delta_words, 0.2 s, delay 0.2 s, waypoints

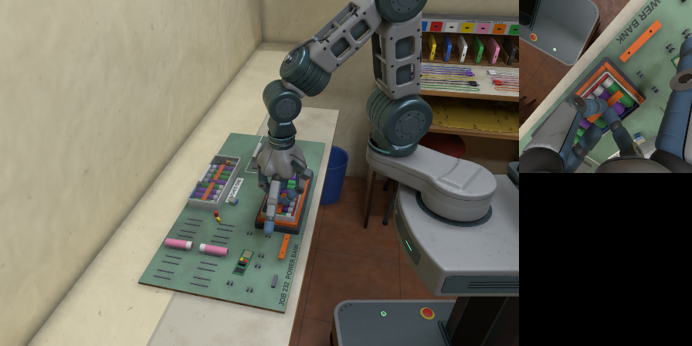R 32 623 745, -1 100 0, -97 -1 26, 0, tips 0 -9 157, 126 0 136, 0 7 156, -20 0 125. Base. Camera 686, -2 59 81, 100 3 0

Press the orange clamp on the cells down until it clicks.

R down 2 away 1 tipaway 0t500503499i500500500m500504500r500500500 B500500500
